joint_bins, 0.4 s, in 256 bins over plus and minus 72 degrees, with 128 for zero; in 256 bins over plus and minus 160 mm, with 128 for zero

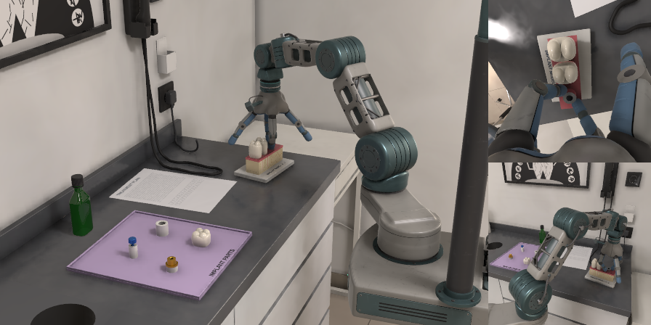R joints 60 -25 33 75 0 73 30, 513 -407 81, -1 0 -100, 42 -91 0, 20, tips 0 -20 157, 114 0 146, 0 19 157, -114 0 147. Torso joints 586. Camera -52 1443 837, 30 -87 -39, -95 -33 -1

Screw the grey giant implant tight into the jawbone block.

131 124 128 127 128 128 94 38 128 125 129 128 128 128 128 132 129 128 128 128 128
